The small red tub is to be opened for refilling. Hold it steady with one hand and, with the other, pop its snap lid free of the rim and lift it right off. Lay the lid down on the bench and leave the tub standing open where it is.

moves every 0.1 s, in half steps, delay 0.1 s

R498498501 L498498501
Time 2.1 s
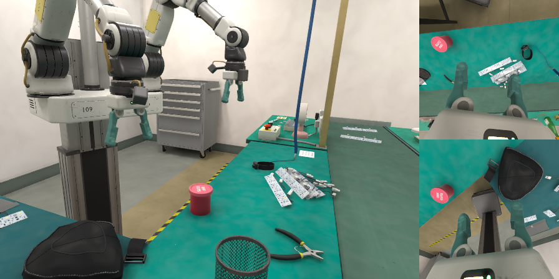C516 R459541383500600500432500427072e410445427 L522528471500600500568500573072e462436505

R499498503 L496504500498496501500
R500500504 L493512494492488501500
R499502509499498498500 L489522489486480504500
R500504511499496498500 L487530486483472505500
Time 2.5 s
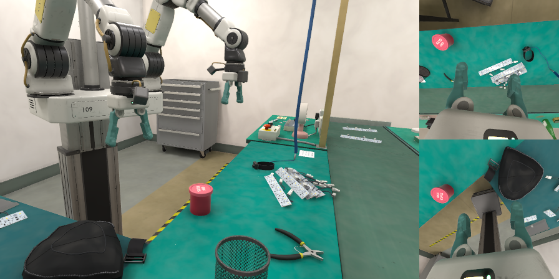C516 R460541384500600500432500427072e410445427 L521530469499600496563504577072e463436505

R504506514499496498500 L484536483480466509500
R506508519499494498500 L483536481478464509500
R507510523498494496500 L483536481479464511500
R509512527500492494500 L486536482479466511500
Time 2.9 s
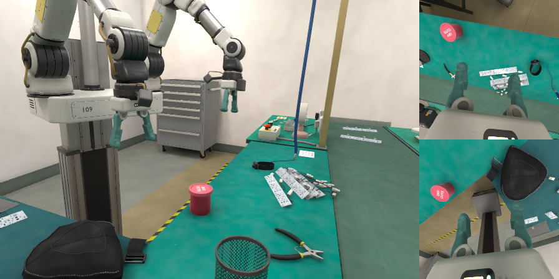C516 R461543387502600499435500424072e410445428 L518538465495598481542519589072e466438504

R511514530500492494500 L485536480479466513500
R511514532498490494500 L483536481480466515500
R513518536498488494500 L483536481478466516500
R514520539498488494500 L486538482479466517500
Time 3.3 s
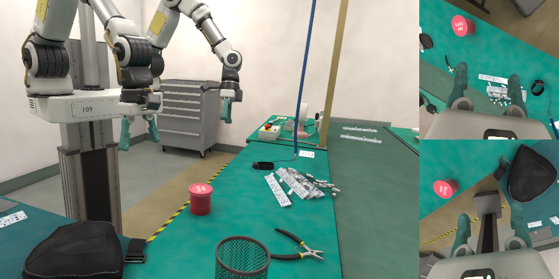C516 R464546393506600498440502420072e411445429 L515545461492594466518535592072e471440505

R515522541498488494500 L486536482480468519500
R515522541497486493500 L485536480480468519500
R515522541497486493500 L483536481481468521500
R515522541499486492500 L483536481481470523500
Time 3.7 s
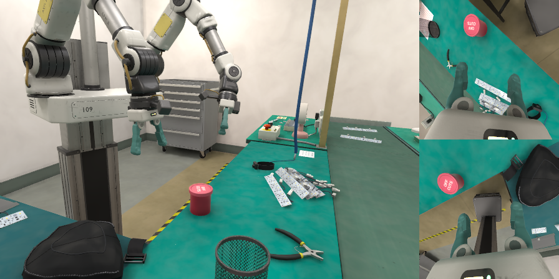C516 R467551400510600497447503415072e412445431 L513552458489588454495546589072e476443506

R517524541497488493500 L485534480481470523500
R517526541498488494500 L487534479481470523500
R518524538498488494500 L485534480482472525500
R518524538497486493500 L485536480483472527500
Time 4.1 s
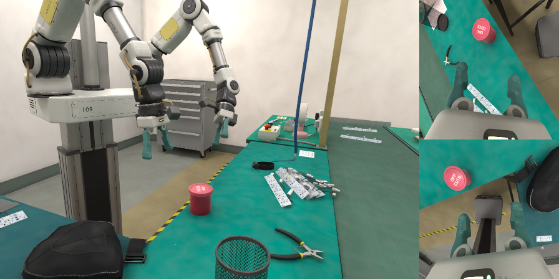C516 R471556409514599496455503411072e416446432 L510561453485578439466554577072e487452509

R516526539497486493500 L484536478483474527500
R515526537497488493500 L484534478482474529500
R516526532497490493500 L484534478482476529500
R517526530496490495500 L485534480483476531500
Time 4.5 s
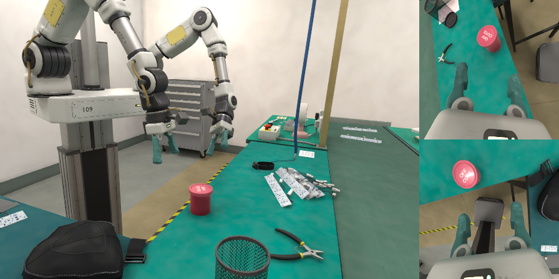C516 R475561415519598496462503407072e418448434 L508567449483569429445553565072e493459511

R515524526496490495500 L485534480485478530500
R515522524498490494500 L485534480485478532500
R512522519498490494500 L486532478483480533500
R511522515498492494500 L486532478483480533500
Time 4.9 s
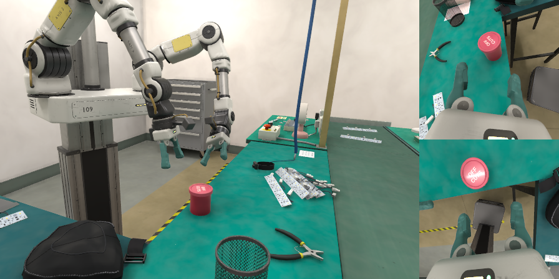C516 R479567421523597495470502405072e424452436 L506575444480555419423543547072e502474514

R512520512496492495500 L484534478484482535500e522574512
R511518511497494497500 L484534478484482535500e520582522
R508514508498494496500 L486532478484484535500e516588532
R506514504 L488532477487486536500e510590535
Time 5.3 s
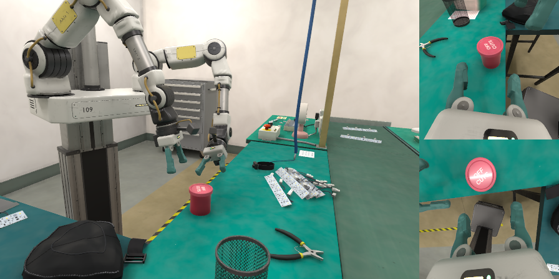C516 R481571423525597494474501403072e427455437 L503582440479540411410527533072e506490518

R505512502499496498500 L488532477487488536500e502590532
R504510500497496499500 L487530475487488536500e497590523
R503506501 L489526479487490531500e493580518
R500502500 L493518483490494524500e492558508
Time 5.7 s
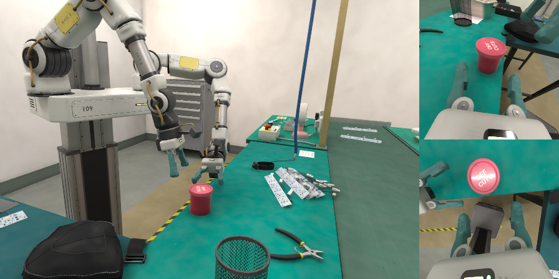C516 R483574423526596494477500403072e428457437 L501589435478527406403506524072e506507523

R499500498 L496510491494496516500
L496504495
hold
hold
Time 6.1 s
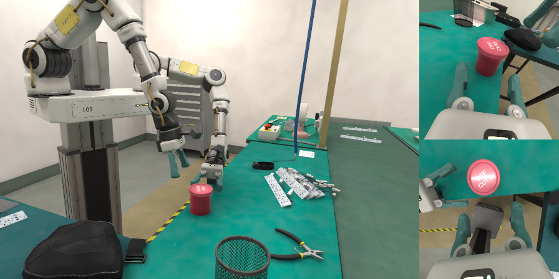C516 R483574423526596494477500403072e429457436 L501590433478522405403500523072e505512523

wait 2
R496498502
R494498500 L496496500
hold
R496496500 L496496500
hold
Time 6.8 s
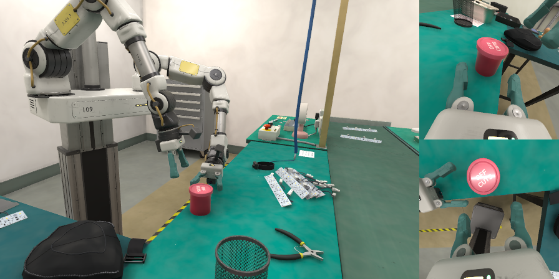C516 R482574423526596494477500403072e428457437 L501590433478522405403500523072e505511523

hold
R498500501499500498497 L497500499
R502502499 L495504493
R506508498 L493510483e496520495
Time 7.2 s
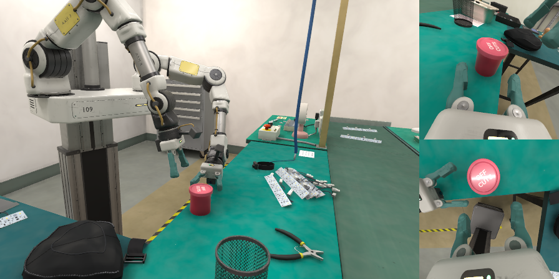C516 R483574423527596493477500403069e429457437 L501590433478522405403500523072e505512523

R513516495 L491514469e492532492
R519522494 L490514456e492534482
R526528494 L488510451
R526530494 L488504455501500497500
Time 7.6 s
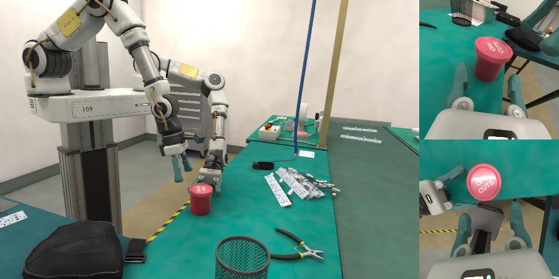C516 R487578422527596493477500403069e432462436 L499593425477522405403500523072e504518520

R522526495 L489500463
R516518496 L490498472
R510512498 L491498480
R506508498 L495498487
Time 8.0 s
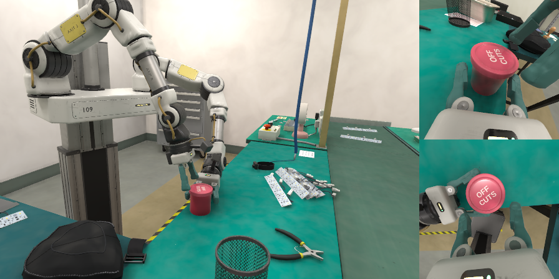C516 R491583421527596493477500403069e435467435 L497594419478523405403500523072e503519516

R502502499502498499500
L497498499
R498498501
L497498499500500500482
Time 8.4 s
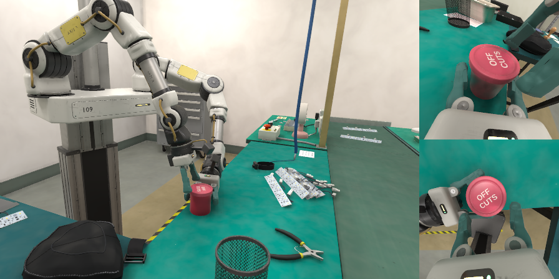C516 R491584421527596494478501403069e435468434 L497594418478523405403501523072e503520516

hold
L498498501
hold
hold
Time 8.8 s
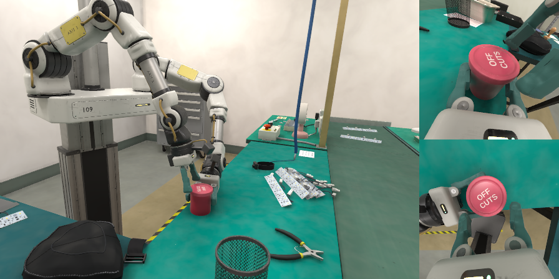C516 R492584421527596494478501403069e435468434 L497594418478523405403500523060e503520515

hold
hold
L497498499500500500492
hold
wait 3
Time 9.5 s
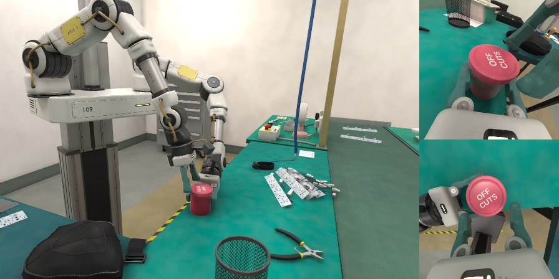C516 R492584421527596494478501403069e435468434 L497594418478523405403500523060e503520515

hold
hold
R501504497
R506512498497500499500
R511514495
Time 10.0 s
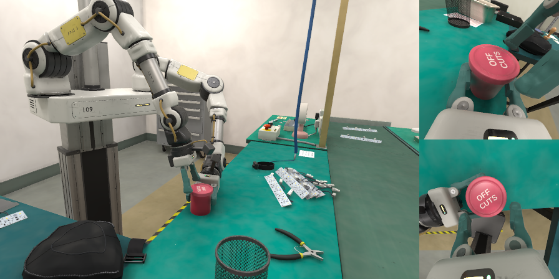C516 R492585421527596494478500403069e436470434 L497594418478523405403500523059e503520515

R514510496
R512506497500502500500
R506502500
R502498499
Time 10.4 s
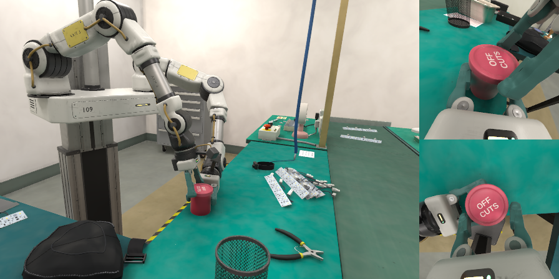C516 R495587420527596493477499403069e437472435 L497594418478523405403500523059e503520515

hold
hold
R497498499500500500492 L496498502
hold
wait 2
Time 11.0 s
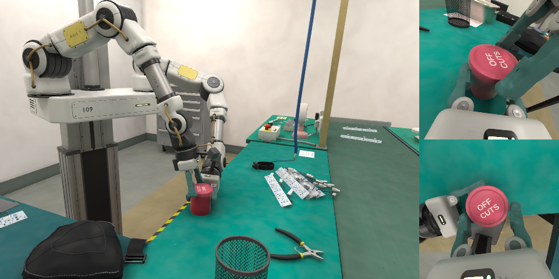C516 R495587420527596493477499403069e437472435 L497594418478523405403500523059e503520515

hold
R497498499500500500490
hold
R497496499
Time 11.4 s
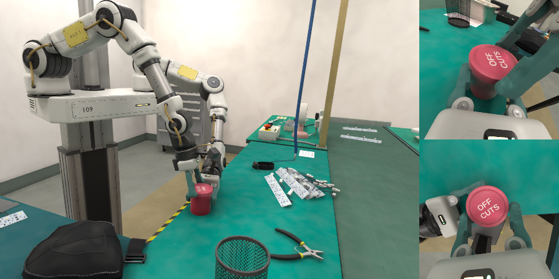C516 R495586420527596493477500403067e437472435 L497594418478523405403500523059e503520515

R497494499 L498500501
R498490501
R498486501
R497482499
R497480499
R498476501
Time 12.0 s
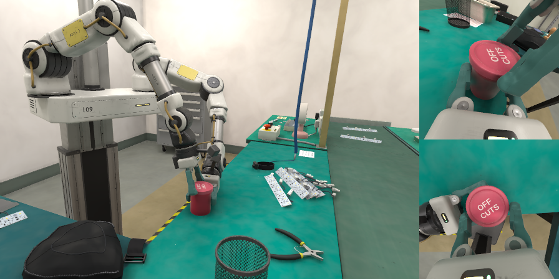C516 R495584420527596493477499403067e436471435 L497594418478523405403500523059e503520515

R496476502
R498478501
R498484501
R498490501
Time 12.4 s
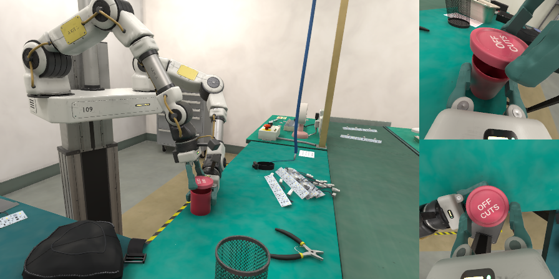C516 R495580420527596493477499403067e435467435 L497594418478523405403500523059e503520515

hold
hold
hold
R495498489
R496496476
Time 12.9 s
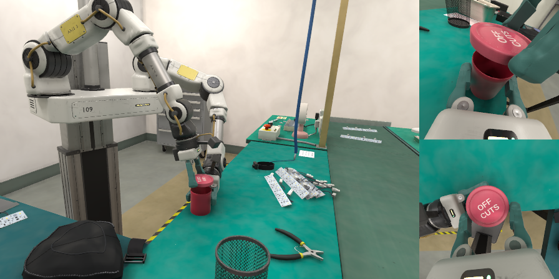C516 R495579420527596493477499403067e434467435 L497594418478523405403500523059e503520515

R494496455
R494496435
R492502414501500502500
R494510403
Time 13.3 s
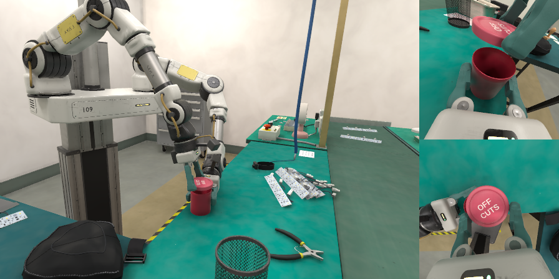C516 R495579410527596493477500403067e432469427 L497594418478523405403500523059e503520515

R492526404501500502500
R493542416501500502500
R493556442
R495562463498500501500
